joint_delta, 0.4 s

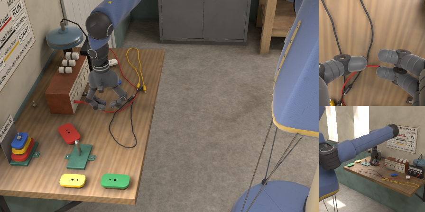R joints 102 6 -110 86 -73 13 158, 780 127 78, -1 0 -100, 98 22 -1, 16, tips 0 -20 159, 15 18 160, -15 19 160. Torso joints 627. Base. Camera 232 1197 1057, 23 -73 -64, -96 -27 -4

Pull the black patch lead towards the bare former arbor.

R469500496496510472524505t500497500i500503500m500502500 B500500500
